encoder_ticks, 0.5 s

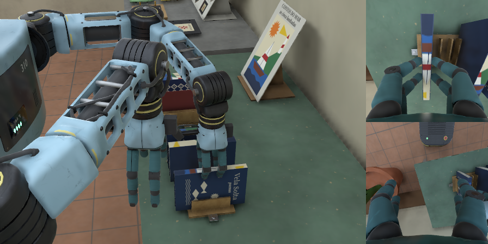R joints 103 44 -85 116 105 -98 -16, 392 -126 283, 0 0 -100, 0 100 0, 112, tips 19 -66 131, 19 66 131, -19 66 131, -19 -66 131. L joints 89 25 -98 86 -90 81 162, 506 81 127, 0 0 -100, -20 98 0, 15, tips 19 15 132, 19 -16 132, -19 -16 132, -19 15 132. Torso joints 770. Base. Camera 496 -691 764, -6 84 -55, 100 6 -2
3225,2548,1080,3371,3245,929,1864,112,19,-66,131,19,66,131,-19,66,131,-19,-66,131,3064,2337,933,3022,1022,2974,3893,15,19,15,132,19,-16,132,-19,-16,132,-19,15,132,770,0,0,2048

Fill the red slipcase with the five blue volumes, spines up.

3225,2549,1080,3372,3245,929,1865,112,19,-66,131,19,66,131,-19,66,131,-19,-66,131,3080,2340,943,3028,1034,2993,3894,0,19,-9,118,19,20,108,-19,20,109,-19,-20,109,770,0,0,2048
